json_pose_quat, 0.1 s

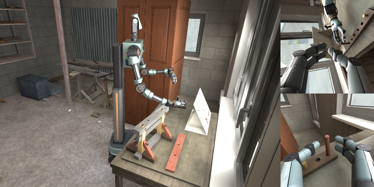R 595 -122 86, 70 68 -20, 69 -72 0, 34, tips 0 -26 145, 12 25 147, -12 25 147. L 508 68 239, 16 -95 -26, -1 26 -97, 3, tips 0 10 146, 12 -10 147, -12 -10 146. Base. Camera 271 -1851 915, -7 91 -40, 100 9 3
{"right": {"position": [0.595, -0.122, 0.086], "rotation": [0.237, -0.720, -0.289, -0.585], "gripper": 0.034, "thumb": [0.000, -0.026, 0.145], "index": [0.012, 0.025, 0.147], "middle": [-0.012, 0.025, 0.147]}, "left": {"position": [0.508, 0.068, 0.239], "rotation": [0.063, -0.052, 0.791, -0.607], "gripper": 0.003, "thumb": [0.000, 0.010, 0.146], "index": [0.012, -0.010, 0.147], "middle": [-0.012, -0.010, 0.146]}, "base": [0.000, 0.000, 0.000]}

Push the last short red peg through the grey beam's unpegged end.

{"right": {"position": [0.604, -0.114, 0.084], "rotation": [0.237, -0.720, -0.289, -0.584], "gripper": 0.025, "thumb": [0.000, -0.022, 0.145], "index": [0.012, 0.021, 0.147], "middle": [-0.012, 0.021, 0.147]}, "left": {"rotation": [0.063, -0.052, 0.791, -0.606], "thumb": [0.000, 0.011, 0.146], "index": [0.012, -0.009, 0.146], "middle": [-0.012, -0.009, 0.146]}}
